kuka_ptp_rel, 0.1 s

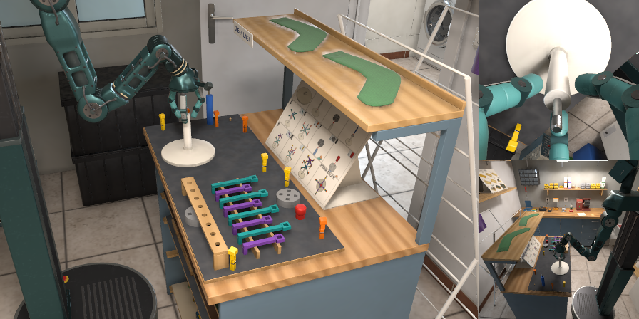R joints 9 5 130 13 -97 166, 419 -28 153, 0 1 -100, -98 -19 0, 36, tips 0 -26 152, 22 13 152, -22 13 153. Torso joints 786. Base. Camera 114 -1439 834, 28 81 -51, 95 -32 1

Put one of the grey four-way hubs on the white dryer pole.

PTP_REL {A1 -0.01, A2 0.73, A3 0.75, A4 0.03, A5 -1.44, A6 0.33}
GRIP(36.3)
